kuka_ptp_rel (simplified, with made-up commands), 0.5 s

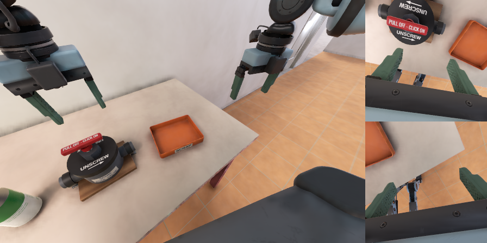R joints 2 129 39 106 123 -83 37, 468 -335 250, 0 0 -100, 0 -100 0, 110. L joints 152 31 -97 96 -64 96 -94, 492 133 278, 0 0 -100, 35 -94 0, 78. Torso joints 340. Base. Camera 213 -25 463, 66 -22 -72, -31 -95 0

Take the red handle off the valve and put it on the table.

R: PTP_REL {A1 -0.07, A2 -0.07, A3 -0.07, A4 -0.02, A5 -0.07, A6 0.04, A7 -0.09}
L: PTP_REL {A1 1.90, A2 2.98, A3 -3.51, A4 0.93, A5 0.89, A6 -1.08, A7 17.18}
